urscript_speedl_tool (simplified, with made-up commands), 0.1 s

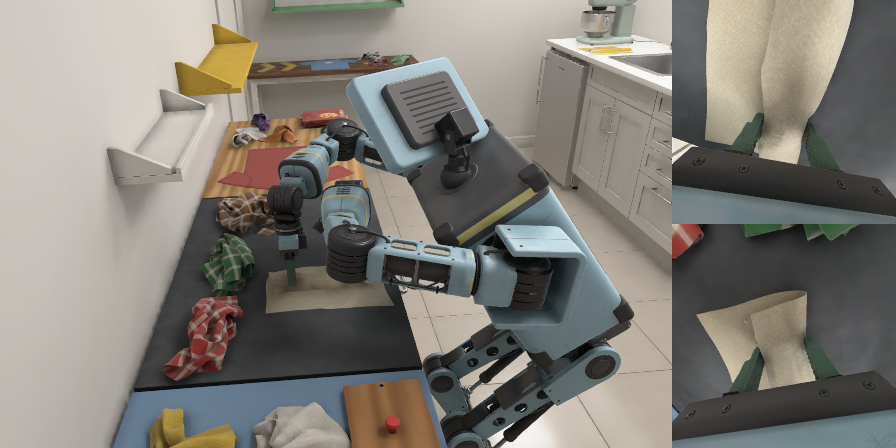R -147 776 1198, 1 99 -17, -9 17 98, 55. L 13 777 1213, 2 98 -19, -9 19 98, 55. Base. Camera 1600, -2 46 89, 100 4 0

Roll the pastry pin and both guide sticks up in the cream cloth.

right: speedl(in_tool([0.000, 0.000, 0.000, 0.00, 0.00, 0.00]), a=5)
right: rq_move(132)
left: speedl(in_tool([-0.002, -0.001, 0.003, 0.00, 0.00, 0.00]), a=5)
left: rq_move(132)
set_base([0.000, 0.000, 0.00])
